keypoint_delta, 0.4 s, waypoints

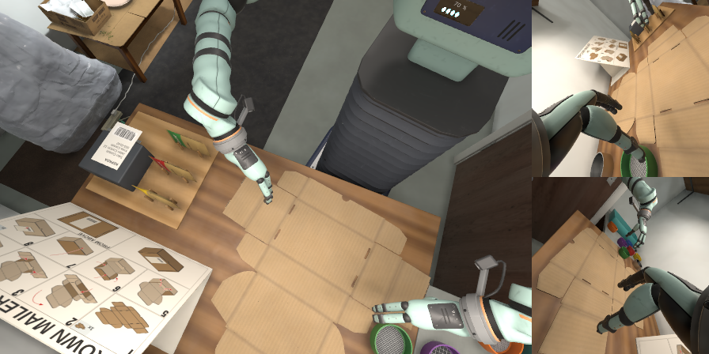R -29 547 182, 2 99 -15, 63 -13 -77, 67, tips 13 2 106, 18 79 107, 3 83 106. L 238 548 -70, -13 98 -13, 99 14 5, 73, tips 13 4 104, 18 -81 105, 3 -83 105. Base. Camera 662, -2 94 34, 100 2 0

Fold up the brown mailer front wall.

R480543426490502469502486470t500497499i500499498m500495500 L421536458477498485507488455t500495500i500506500m500508500 B500500500
